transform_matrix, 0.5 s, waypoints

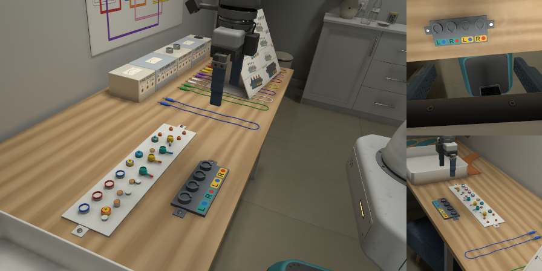R 473 39 234, 0 0 -100, -9 -100 0, 110. Base. Camera 375 597 464, 20 -83 -52, -95 -29 10
matrix: 0.996 -0.086 0.001 0.473 -0.086 -0.996 -0.003 0.039 0.001 0.003 -1.000 0.234; gripper: 0.110
base: 0.000 0.000 0.000

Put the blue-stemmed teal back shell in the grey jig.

matrix: 0.998 -0.063 0.000 0.523 -0.063 -0.998 -0.003 0.027 0.000 0.003 -1.000 0.190; gripper: 0.049
